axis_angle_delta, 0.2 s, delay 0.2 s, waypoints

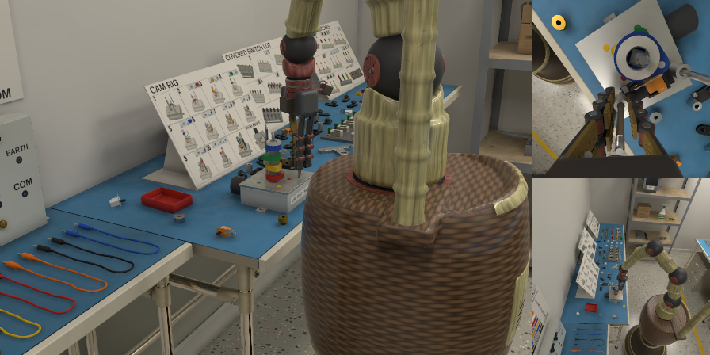R 353 -340 103, -1 0 -100, 85 -53 -1, 17. Base. Camera -191 1031 615, 39 -85 -35, -91 -41 -2

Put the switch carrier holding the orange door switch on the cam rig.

position: 0.0 0.0 -2.3; rotation: -0.75 -0.67 0.00 0.4; gripper: 0.9
base: 0.0 0.0 0.0
